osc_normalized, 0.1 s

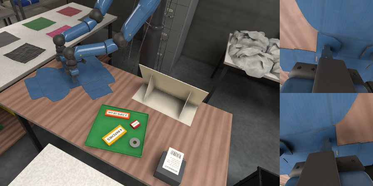R 595 -58 20, 0 0 -100, 7 -100 0, 0. L 580 117 24, 0 1 -100, 6 -100 -1, 0. Base. Camera 760 1061 863, -45 -55 -70, -84 52 12

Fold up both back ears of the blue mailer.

[0.000, 0.000, 0.000, 0.000, 0.000, 0.000, 1.00, -0.001, -0.001, -0.017, 0.000, 0.000, 0.000, 1.00, 0.000, 0.000, 0.000]
